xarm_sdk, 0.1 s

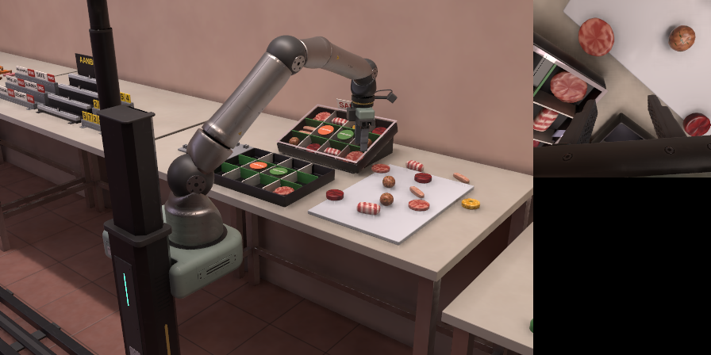R 633 -94 121, -1 1 -100, -65 -76 0, 60. Base. Camera -831 -1109 762, 66 64 -39, 69 -72 -3
arm.set_servo_cartesian([633.4, -93.9, 120.8, -179.9, 0.5, -40.8])
arm.set_gripper_position(467)
base.move(0.0, 0.0, 0.0)

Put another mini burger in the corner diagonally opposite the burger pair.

arm.set_servo_cartesian([688.3, -111.4, 99.6, -179.7, 0.1, -40.3])
